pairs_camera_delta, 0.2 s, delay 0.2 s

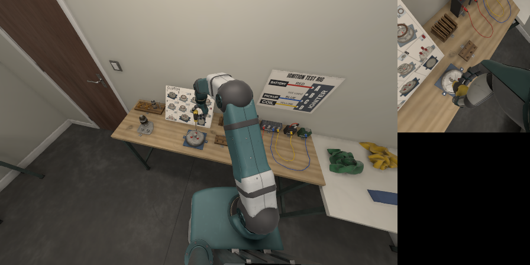R -15 -125 893, -57 31 76, 76 56 33, 37, tips 15 20 124, 24 70 125, 6 74 125. Base. Head 1 54. Camera 925, 0 -59 -81

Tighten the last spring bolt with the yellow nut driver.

position x=-3 y=+1 z=+1 rotation rx=-0.1 ry=+21.6 rz=+29.6 grip=-15 thumb thumb_x=+1 thumb_y=+14 thumb_z=-3 index index_x=-1 index_y=-6 index_z=-2 middle middle_x=+0 middle_y=-9 middle_z=-2 | base forward=+0 left=+0 turn_left=+0.0 | head pan=-0.1 tilt=-0.1
